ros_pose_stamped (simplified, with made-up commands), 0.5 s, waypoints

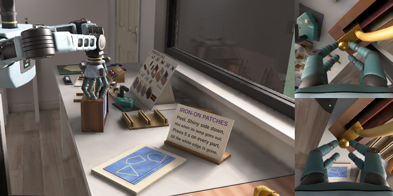R 423 -125 168, 0 0 -100, 64 77 0, 23, tips 19 -19 131, 19 20 131, -19 19 131, -19 -19 131. L 397 114 167, 0 0 -100, -64 -77 0, 24, tips 19 20 131, 19 -20 131, -19 -19 131, -19 19 131. Base. Camera 598 -1445 603, 3 95 -32, 100 -2 3
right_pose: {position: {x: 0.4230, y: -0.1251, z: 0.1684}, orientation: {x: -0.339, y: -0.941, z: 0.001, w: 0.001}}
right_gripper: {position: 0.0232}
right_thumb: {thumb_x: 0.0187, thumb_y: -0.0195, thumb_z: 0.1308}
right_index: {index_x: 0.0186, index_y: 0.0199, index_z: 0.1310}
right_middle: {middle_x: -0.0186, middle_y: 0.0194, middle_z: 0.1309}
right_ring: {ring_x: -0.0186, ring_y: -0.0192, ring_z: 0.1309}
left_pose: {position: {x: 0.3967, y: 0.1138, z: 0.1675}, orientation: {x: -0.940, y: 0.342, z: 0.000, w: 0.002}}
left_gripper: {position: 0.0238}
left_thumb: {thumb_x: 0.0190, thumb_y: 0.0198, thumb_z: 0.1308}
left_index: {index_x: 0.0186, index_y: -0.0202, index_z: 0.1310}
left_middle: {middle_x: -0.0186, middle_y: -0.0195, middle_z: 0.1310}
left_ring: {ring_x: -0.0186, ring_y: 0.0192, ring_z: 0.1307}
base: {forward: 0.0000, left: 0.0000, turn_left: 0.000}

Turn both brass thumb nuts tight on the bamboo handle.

right_pose: {position: {x: 0.4148, y: -0.1306, z: 0.1684}, orientation: {x: -0.586, y: -0.811, z: 0.000, w: 0.002}}
right_gripper: {position: 0.0021}
right_thumb: {thumb_x: 0.0188, thumb_y: -0.0009, thumb_z: 0.1232}
right_index: {index_x: 0.0186, index_y: -0.0085, index_z: 0.1181}
right_middle: {middle_x: -0.0186, middle_y: -0.0086, middle_z: 0.1182}
right_ring: {ring_x: -0.0186, ring_y: 0.0088, ring_z: 0.1182}
left_pose: {position: {x: 0.4052, y: 0.1190, z: 0.1681}, orientation: {x: -0.810, y: 0.587, z: -0.001, w: 0.000}}
left_gripper: {position: 0.0019}
left_thumb: {thumb_x: 0.0190, thumb_y: 0.0038, thumb_z: 0.1253}
left_index: {index_x: 0.0186, index_y: 0.0045, index_z: 0.1211}
left_middle: {middle_x: -0.0186, middle_y: 0.0042, middle_z: 0.1220}
left_ring: {ring_x: -0.0186, ring_y: -0.0042, ring_z: 0.1221}
